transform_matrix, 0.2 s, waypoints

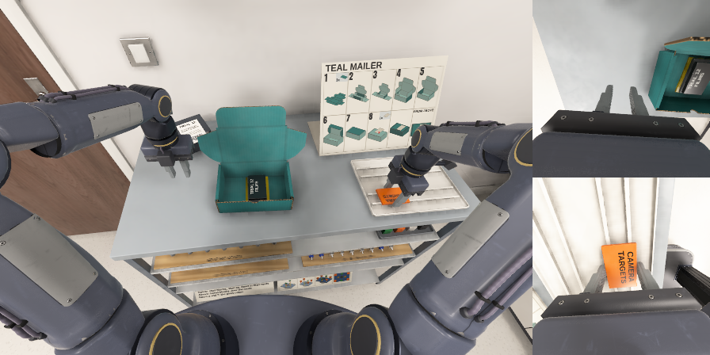R 455 -388 884, 0 0 -100, -100 -9 0, 55. L 465 238 979, 0 0 -100, 5 -100 0, 30. Base. Head 0 52. Camera 48 -1 1493, 61 0 -79, 0 -100 0
right matrix: 0.087 -0.996 -0.003 0.455 -0.996 -0.087 0.001 -0.388 -0.001 0.003 -1.000 0.884; gripper: 0.055
left matrix: 0.999 0.047 0.000 0.465 0.047 -0.999 0.000 0.238 0.000 0.000 -1.000 0.979; gripper: 0.030
base: 0.000 0.000 0.000
head: -0.001 0.908

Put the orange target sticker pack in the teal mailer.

right matrix: 0.087 -0.996 0.004 0.456 -0.996 -0.087 0.001 -0.388 -0.001 -0.004 -1.000 0.884; gripper: 0.050
left matrix: 0.999 0.047 -0.001 0.465 0.047 -0.999 -0.001 0.238 -0.001 0.001 -1.000 0.979
head: -0.003 0.908
